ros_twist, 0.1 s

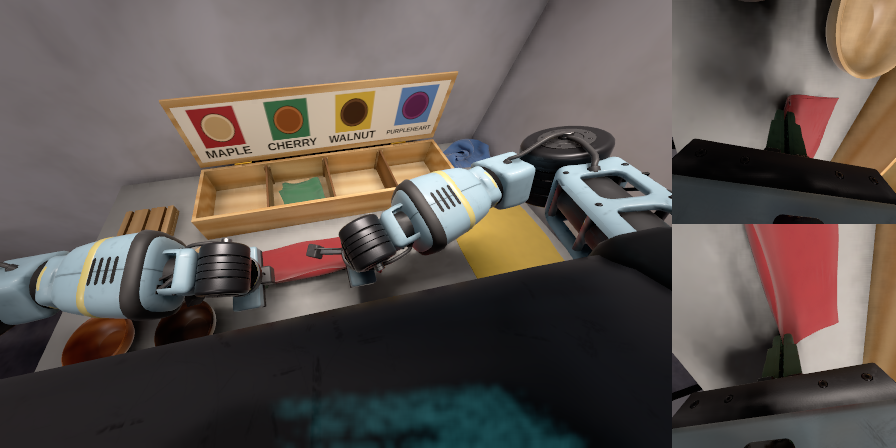R 361 -96 45, 26 0 -97, 97 0 26, 2. L 359 117 44, 26 -1 -97, 97 -1 26, 2. Base. Head -12 55. Camera 147 -14 550, 56 -11 -82, -20 -98 0

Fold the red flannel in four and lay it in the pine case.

right_twist: {linear: {x: -0.066, y: 0.001, z: -0.052}, angular: {x: -0.02, y: -0.26, z: 0.00}}
right_gripper: {position: 0.000}
left_twist: {linear: {x: -0.066, y: -0.001, z: -0.054}, angular: {x: -0.02, y: -0.27, z: 0.00}}
left_gripper: {position: 0.002}
cmd_vel: {linear: {x: 0.000, y: 0.000}, angular: {z: 0.00}}
head: {pan: 0.00, tilt: 0.00}
